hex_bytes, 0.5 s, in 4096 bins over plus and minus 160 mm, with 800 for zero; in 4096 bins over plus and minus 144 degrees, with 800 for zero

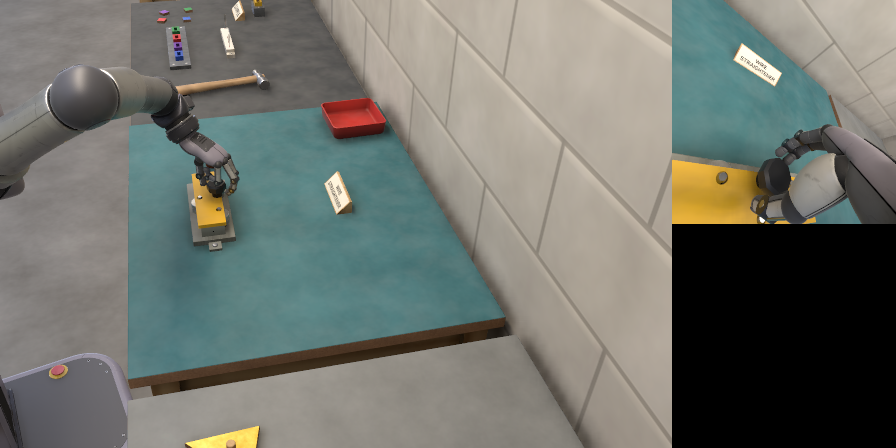R -223 763 1131, -1 100 0, 93 1 -37, 46, tips 13 10 104, 20 68 105, 5 69 105, -8 34 55. Base. Camera 830, 1 60 80, 100 -1 0

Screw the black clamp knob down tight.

7F97F98088028014EF6BE800800800800800800800800800800800800800800800
